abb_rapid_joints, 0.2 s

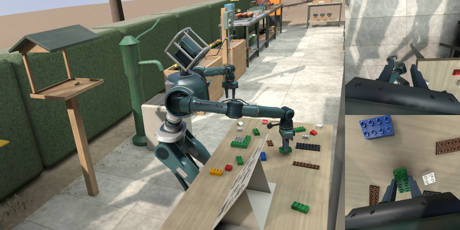R joints 90 16 -110 52 -77 74 21, 605 -147 42, 0 0 -100, -23 97 0, 31. L joints 114 114 -106 135 -92 101 -92, 233 426 133, -1 0 -100, 91 -42 -1, 45. Torso joints 299. Base. Camera 538 -1749 917, -31 87 -38, 95 29 -10
T_ROB_R: MoveAbsJ [90.0,15.8,-110.0,52.0,-77.3,74.0,21.4], vmax, fine, tool0;
T_ROB_R: g_MoveTo 30.5;
T_ROB_L: MoveAbsJ [114.1,113.6,-106.1,134.9,-91.9,101.5,-92.0], vmax, fine, tool0;
T_ROB_L: g_MoveTo 44.8;
Set_torso [298.5];
Set_base [0.0,0.0,0.0];

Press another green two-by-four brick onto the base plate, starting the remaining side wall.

T_ROB_R: MoveAbsJ [94.9,19.0,-110.7,63.8,-77.0,74.8,31.1], vmax, fine, tool0;
T_ROB_R: g_MoveTo 0.2;
T_ROB_L: MoveAbsJ [114.0,113.7,-106.2,135.0,-92.0,101.4,-92.1], vmax, fine, tool0;
Set_base [-0.1,0.1,0.0];
